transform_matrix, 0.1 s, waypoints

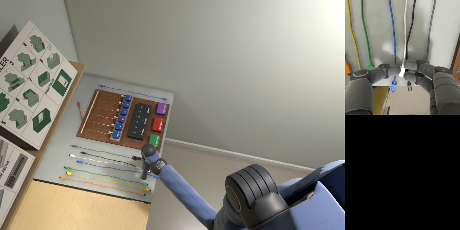R 213 -677 12, 0 0 -100, -62 -78 0, 5, tips 0 -15 158, 15 11 160, -15 13 160. Base. Camera 505 -137 1557, -32 -45 -83, -90 42 12
matrix: 0.785 -0.620 -0.004 0.213 -0.620 -0.785 0.004 -0.677 -0.006 0.000 -1.000 0.012; gripper: 0.005; thumb: 0.000 -0.015 0.158; index: 0.015 0.011 0.160; middle: -0.015 0.013 0.160
base: 0.000 0.000 0.000

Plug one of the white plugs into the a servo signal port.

matrix: 0.785 -0.620 -0.004 0.213 -0.620 -0.785 0.005 -0.677 -0.006 -0.001 -1.000 0.022; gripper: 0.000; thumb: 0.000 -0.011 0.156; index: 0.015 0.009 0.158; middle: -0.015 0.010 0.158
base: 0.000 0.000 -0.001
